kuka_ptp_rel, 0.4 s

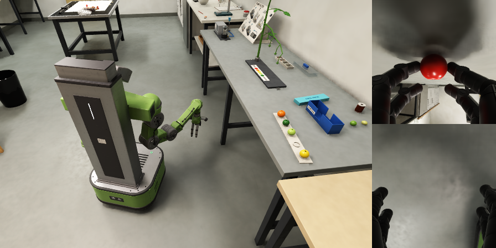R joints 33 -16 80 52 114 155 -97, 426 -419 294, 0 0 -100, -100 4 0, 126, tips 18 -74 147, 18 74 147, -18 74 147, -18 -74 147. L joints 67 -11 28 49 81 -68 -169, 409 494 37, 82 1 -57, -1 100 0, 35, tips 18 25 147, 18 -26 147, -18 -25 146, -18 25 147. Torso joints 65. Base. Camera -901 -635 1456, 75 17 -63, 21 -98 -1

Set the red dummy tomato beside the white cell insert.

L: PTP_REL {A1 0.25, A2 0.14, A3 -0.06, A4 -0.21, A5 0.34, A6 -0.51, A7 0.21}
L: GRIP(17.2)
L: SET_thumb({thumb_x 0.0, thumb_y -17.6, thumb_z -9.7})
L: SET_index({index_x 0.0, index_y 27.8, index_z -15.4})
L: SET_middle({middle_x 0.0, middle_y 25.1, middle_z -12.9})
L: SET_ring({ring_x 0.0, ring_y -25.3, ring_z -12.9})
